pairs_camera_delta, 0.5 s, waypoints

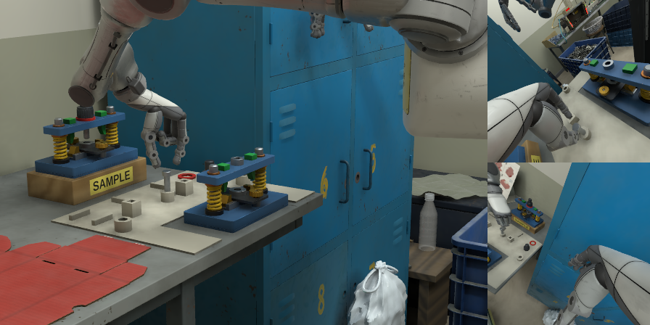R 211 -289 1754, 8 99 10, -84 1 54, 104, tips 9 -10 133, 25 112 135, 7 113 135, -11 113 131. L -150 -7 1579, 1 97 24, -77 16 -61, 16, tips 15 -29 134, 16 -74 136, 7 -47 80, -11 -43 71. Camera 466, -1 -97 -25

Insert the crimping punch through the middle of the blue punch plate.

R: position x=+0 y=+0 z=+0 | L: position x=+0 y=+21 z=+4 rotation rx=+0.2 ry=+0.0 rz=+0.1 grip=+1 thumb thumb_x=+0 thumb_y=+1 thumb_z=+0 index index_x=+0 index_y=+0 index_z=+0 middle middle_x=+0 middle_y=+0 middle_z=+0 ring ring_x=+0 ring_y=+0 ring_z=+0
